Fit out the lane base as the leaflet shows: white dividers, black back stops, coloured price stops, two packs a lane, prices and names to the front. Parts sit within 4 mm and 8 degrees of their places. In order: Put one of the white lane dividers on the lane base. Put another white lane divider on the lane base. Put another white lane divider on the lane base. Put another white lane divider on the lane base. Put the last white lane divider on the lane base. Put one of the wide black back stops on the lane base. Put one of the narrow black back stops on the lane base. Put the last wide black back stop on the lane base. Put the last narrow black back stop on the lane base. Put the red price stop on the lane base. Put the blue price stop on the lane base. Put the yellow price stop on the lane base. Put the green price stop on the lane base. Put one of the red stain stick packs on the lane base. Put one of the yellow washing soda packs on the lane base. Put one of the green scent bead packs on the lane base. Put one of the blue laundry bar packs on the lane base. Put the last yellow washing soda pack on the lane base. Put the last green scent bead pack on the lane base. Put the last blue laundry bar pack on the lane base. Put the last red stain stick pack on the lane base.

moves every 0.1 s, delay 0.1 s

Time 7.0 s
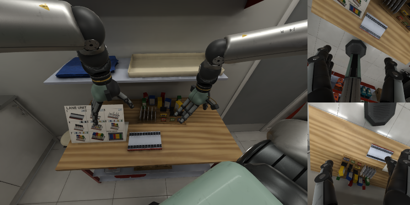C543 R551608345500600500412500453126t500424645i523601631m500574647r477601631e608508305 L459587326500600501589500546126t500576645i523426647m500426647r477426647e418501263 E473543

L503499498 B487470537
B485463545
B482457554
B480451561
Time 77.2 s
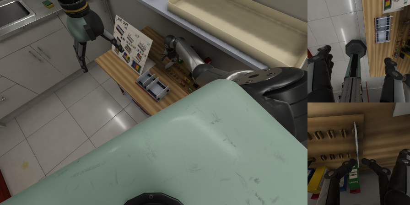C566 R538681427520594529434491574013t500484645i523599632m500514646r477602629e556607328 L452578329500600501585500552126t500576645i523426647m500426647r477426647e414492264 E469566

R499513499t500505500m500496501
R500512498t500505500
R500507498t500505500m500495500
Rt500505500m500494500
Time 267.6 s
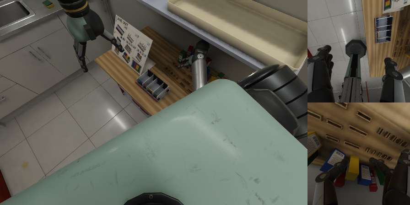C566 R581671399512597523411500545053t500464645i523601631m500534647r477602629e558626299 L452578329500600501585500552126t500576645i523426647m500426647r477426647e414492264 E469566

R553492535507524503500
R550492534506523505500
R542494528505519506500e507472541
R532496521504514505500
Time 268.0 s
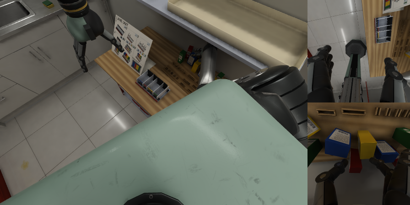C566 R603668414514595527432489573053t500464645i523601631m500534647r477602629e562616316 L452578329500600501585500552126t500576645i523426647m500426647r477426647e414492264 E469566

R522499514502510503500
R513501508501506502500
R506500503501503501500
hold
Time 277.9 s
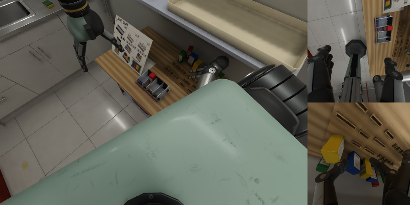C566 R598669373509594533403502522053t500464645i523602629m500534647r477602629e547633281 L452578329500600501585500552126t500576645i523426647m500426647r477426647e414492264 E469566

R538502497495511505500
R525503498496507504500
R515503498497504502500
R506501498499502501500
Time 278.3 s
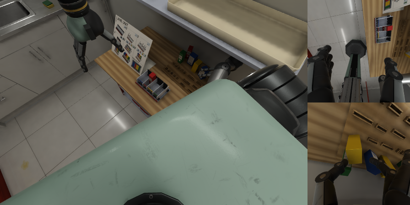C566 R612671372507596526407497536053t500464645i523602629m500534647r477602629e554631288 L452578329500600501585500552126t500576645i523426647m500426647r477426647e414492264 E469566

hold
hold
hold
R501502500
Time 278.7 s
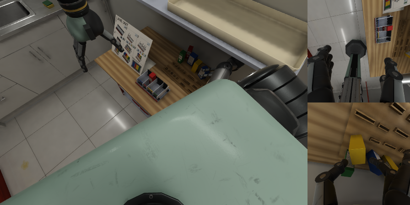C566 R613671372506596526407496537053t500464645i523602629m500534647r477602629e554631288 L452578329500600501585500552126t500576645i523426647m500426647r477426647e414492264 E469566

R501506501
R500510500
R499514499t500502500m500498500
R499512499t500505500m500495500
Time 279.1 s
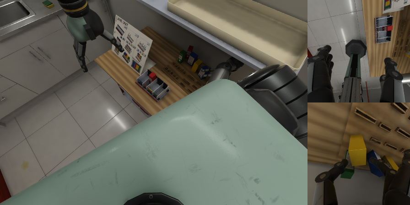C566 R613675373506597525407496537053t500464645i523602629m500534647r477602629e552630290 L452578329500600501585500552126t500576645i523426647m500426647r477426647e414492264 E469566

R499508499m500495500e498499506
R500503498t500505500m500495500e500499505
Rt500505500m500495500e501499502
Rt500505500m500494500
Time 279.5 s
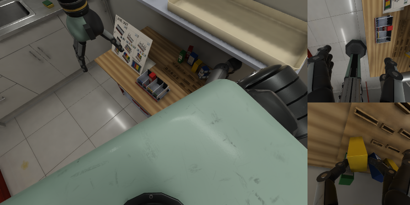C566 R614678372506596525407496537043t500468645i523602629m500529647r477602629e551630291 L452578329500600501585500552126t500576645i523426647m500426647r477426647e414492264 E469566

Rt500501500m500494500
Rt500503499m500494498
Rt500511497i500496504m500484495r500498502
Rt500519494i500494505m500474490r500494505
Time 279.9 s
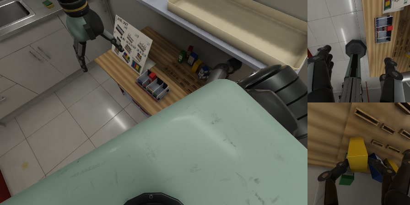C566 R614678372506597525407497537038t500470645i523602630m500525647r477602630e551630291 L452578329500600501585500552126t500576645i523426647m500426647r477426647e414492264 E469566

R500498499t500521494i500494505m500472489r500492506
R499493499t500521494i500494505m500471489r500493506
R498488497500501500500i500494505r500494505
R491486492500503500500i500493505r500493504
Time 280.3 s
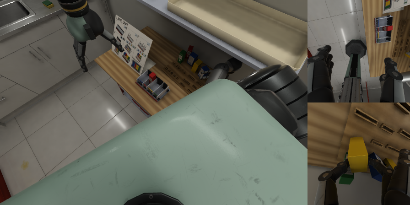C566 R613676372507597525407497537036t500472645i523595636m500525646r477594636e552630290 L452578329500600501585500552126t500576645i523426647m500426647r477426647e414492264 E469566

R481486486500505501500m500471488
R469488478500508501500
R462491473499510501500i500496502
R458494471499511502500i500495503
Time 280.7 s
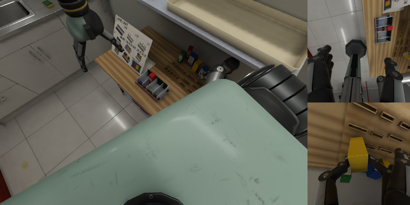C566 R601671364509597524412496547036t500472645i523588640m500525646r477584643e553633275 L452578329500600501585500552126t500576645i523426647m500426647r477426647e414492264 E469566

R457496471500511502500
R456499470500511501500i500495503e520497457
R458500470499511500500
R458501470499511500500
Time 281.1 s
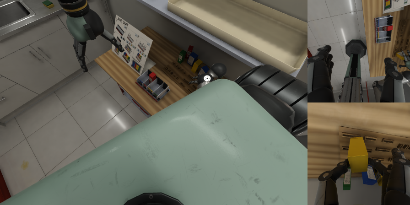C566 R583671353512597522421495561036t500472645i523583643m500525646r477584643e562632257 L452578329500600501585500552126t500576645i523426647m500426647r477426647e414492264 E469566

R457502469500512501500
R457502470500511501500
R456502470499511500500
R457503471499511500500e560476522
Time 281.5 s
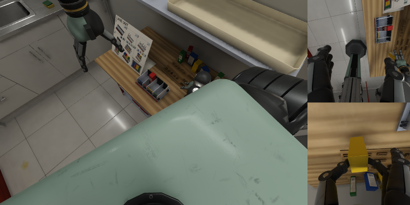C566 R563673340515597520433495574036t500472645i523582644m500525646r477584643e584624250 L452578329500600501585500552126t500576645i523426647m500426647r477426647e414492265 E469566

R458503471500511500500e551477537
R457502471500511500500
R457502471499511500500
R456502472499511500500
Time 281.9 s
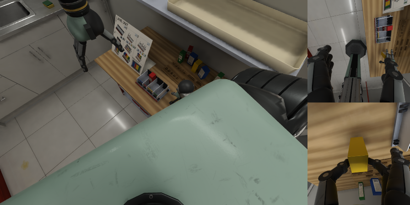C566 R544675327519597517446495584036t500472645i523582644m500525646r477584643e602614269 L452578329500600501585500552126t500576645i523426647m500426647r477426647e414492264 E469566

R458502473500511500500
R463501477500509500500
R470501482500507500500
R479502488500505500500
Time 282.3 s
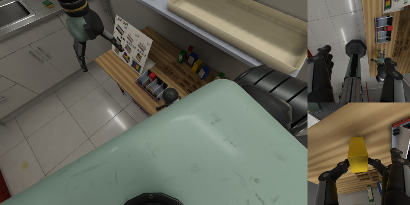C566 R529677317522597514459496591036t500472645i523582644m500525646r477583643e599615284 L452578329500600501585500552126t500576645i523426647m500426647r477426647e414492264 E469566

R487502493500503501500
R493501496500502501500
hold
hold
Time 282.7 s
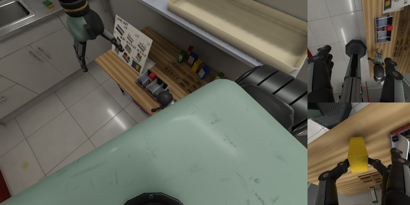C566 R526678315521597514462495592036t500472645i523582644m500525646r477583643e596617285 L452578329500600501585500552126t500576645i523426647m500426647r477426647e414492264 E469566

hold
hold
hold
R499499499
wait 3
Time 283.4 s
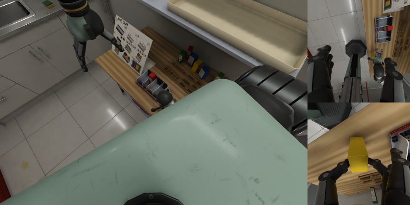C566 R526678315521597514462495592036t500472645i523582644m500525646r477583643e596617285 L452578329500600501585500552126t500576645i523426647m500426647r477426647e414492264 E469566

hold
R499501499
R499503499
R500503499
R500503499
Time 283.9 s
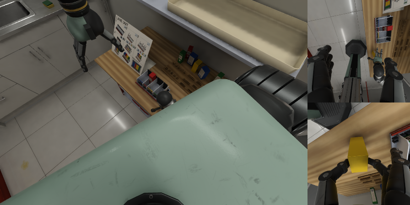C566 R526680315521597514462495592036t500472645i523582644m500525646r477584643e596617284 L452578329500600501585500552126t500576645i523426647m500426647r477426647e414492264 E469566

R500504498
R500504498
R500504498
R500499499
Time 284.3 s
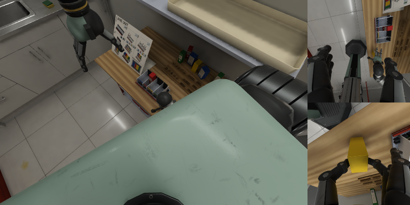C566 R526681315521597514462495592036t500472645i523582644m500525646r477584643e595618283 L452578329500600501585500552126t500576645i523426647m500426647r477426647e414492264 E469566

hold
hold
hold
hold
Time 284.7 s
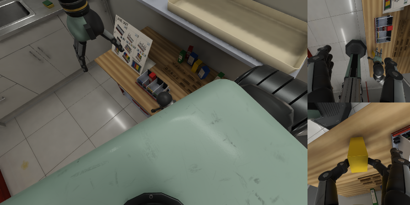C566 R526681315521597514462495592036t500472645i523582644m500525646r477583643e595618283 L452578329500600501585500552126t500576645i523426647m500426647r477426647e414492264 E469566

hold
R499498499t500518494m500474490r500505497
Rt500508498m500488497r500502499
Rt500499500m500500501r500499500
Rm500501500r500499501
Rt500499500
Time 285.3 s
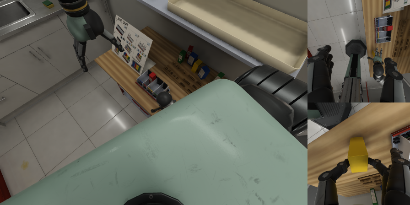C566 R525681315521597514462495592039t500471645i523582644m500527647r477584643e595618283 L452578329500600501585500552126t500576645i523426647m500426647r477426647e414492264 E469566

Rm500500499r500497502
R500498498t500498500i500504498m500502500r500503499
R500497499t500494500i500507496m500506500r500506496
R500492499t500492500i500511493m500507500r500508495
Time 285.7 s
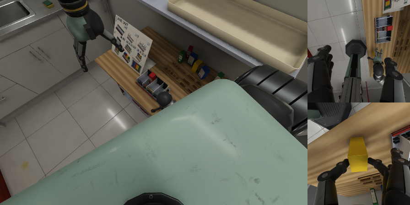C566 R526680315521597514462495592044t500468645i523585642m500529647r477585643e595617284 L452578329500600501585500552126t500576645i523426647m500426647r477426647e414492264 E469566

R500487499t500495500i500513491r500512491
R500485499500500501500i500512491r500509493
R500485499499500502500r500512491
R500489498498500505500i500505496r500511491
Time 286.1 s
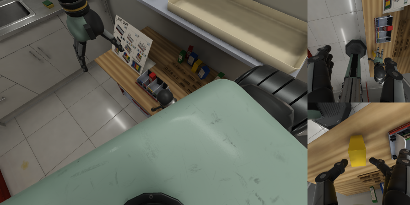C566 R526675315520597513462495592054t500464645i523598633m500535647r477592638e597616285 L452578329500600501585500552126t500576645i523426647m500426647r477426647e414492264 E469566

R500494498496500509500i500504496r500509493
R499497499495500513500r500507494
R500498500494500515500r500504496
R501499501494500515500
